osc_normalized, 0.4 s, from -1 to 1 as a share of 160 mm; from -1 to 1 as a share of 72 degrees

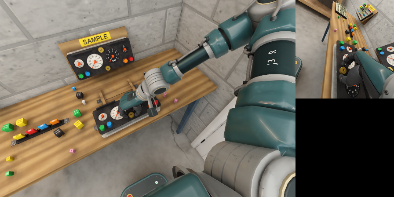R 399 -85 66, 0 1 -100, 40 92 1, 29, tips 15 25 124, 24 68 125, 6 69 126, -10 41 65, -22 40 59. Base. Camera 118 -35 586, 52 -24 -82, -43 -90 0

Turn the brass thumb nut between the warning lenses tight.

[0.005, 0.001, -0.002, -0.003, -0.004, 0.177, 0.40, 0.000, 0.000, 0.000, 0.000, 0.000, 0.000, 0.000, 0.000, 0.000, 0.000, 0.000, 0.000, 0.005, -0.007, 0.005, 0.000, 0.000, 0.000]
